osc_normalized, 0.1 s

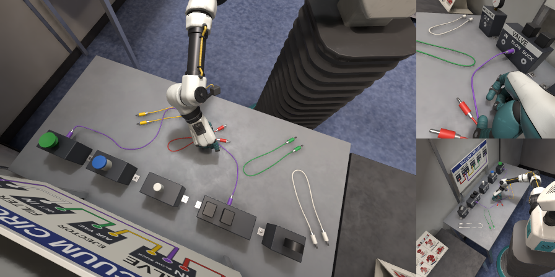R 320 -504 44, -9 33 -94, 96 27 0, 16, tips 17 25 107, 17 69 108, 7 43 74, -10 40 66, -21 39 59. Base. Camera 567 -541 718, -35 2 -94, 3 100 0

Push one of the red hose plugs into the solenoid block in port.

[-0.003, 0.051, -0.040, 0.001, -0.001, 0.027, 0.66, 0.000, 0.000, 0.000, 0.000, 0.000, 0.000, 0.000, 0.000, 0.000, 0.000, 0.000, 0.000, 0.000, 0.000, 0.000, 0.000, 0.000, 0.000]
